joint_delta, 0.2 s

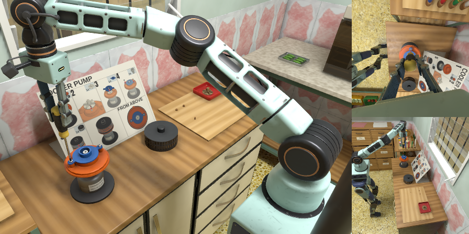R joints -4 61 78 51 119 -99 -55, 572 316 1182, 2 -1 -100, 94 33 1, 32. Torso joints 447. Base. Camera -81 547 1637, 56 -59 -59, -71 -70 3

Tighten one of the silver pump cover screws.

R494495478493521507732491 T499 B500500500
